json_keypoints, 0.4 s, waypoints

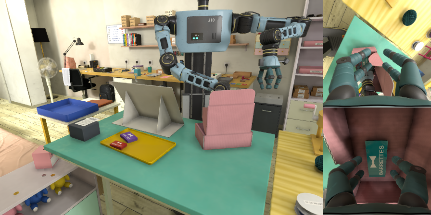R 415 42 51, 0 0 -100, 99 10 0, 63, tips 19 -40 131, 19 39 131, -19 40 131, -19 -40 131. L 423 253 279, 25 -1 -97, 96 10 24, 26, tips 18 21 131, 19 -21 131, -19 -21 131, -19 21 131. Base. Camera 1327 -213 493, -95 -3 -32, -2 100 -3
{"right": {"points": [414.5, 42.1, 171.3, 373.3, 37.6, 51.3, 456.1, 46.3, 51.4], "thumb": [18.8, -40.0, 130.7], "index": [18.6, 39.5, 131.1], "middle": [-18.6, 39.7, 131.2], "ring": [-18.6, -39.9, 131.1]}, "left": {"points": [393.0, 254.2, 395.8, 444.7, 255.2, 285.1, 400.6, 250.5, 273.9], "thumb": [18.4, 20.8, 130.6], "index": [18.6, -21.1, 130.6], "middle": [-18.6, -20.9, 130.9], "ring": [-18.6, 20.7, 131.0]}, "base": [0.0, 0.0, 0.000]}

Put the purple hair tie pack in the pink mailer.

{"right": {"points": [397.9, 18.5, 341.4, 351.1, 23.3, 221.4, 444.2, 13.1, 221.3], "thumb": [18.8, -45.1, 130.6], "index": [18.6, 45.1, 131.0], "middle": [-18.6, 45.4, 131.1], "ring": [-18.6, -45.6, 131.0]}, "left": {"points": [393.0, 253.5, 395.9, 444.4, 254.7, 285.2, 400.7, 250.1, 274.1], "index": [18.6, -20.6, 130.4], "middle": [-18.6, -21.1, 130.8], "ring": [-18.6, 20.4, 130.9]}}
